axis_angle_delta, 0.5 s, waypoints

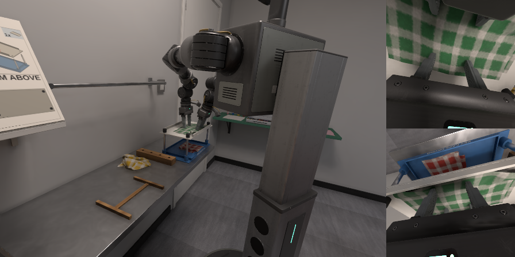R 515 -29 168, 24 17 -96, -56 83 1, 61. L 583 24 167, -10 -7 -99, -56 83 0, 61. Base. Camera -442 615 487, 82 -51 -28, -51 -86 7

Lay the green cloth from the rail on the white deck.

right position: 0.0 0.0 -0.4; rotation: -0.71 -0.64 0.29 0.7; gripper: 5.8
left position: 0.0 0.0 -0.5; rotation: -0.24 -0.27 0.93 0.5; gripper: 5.8
base: 0.0 0.0 -0.1
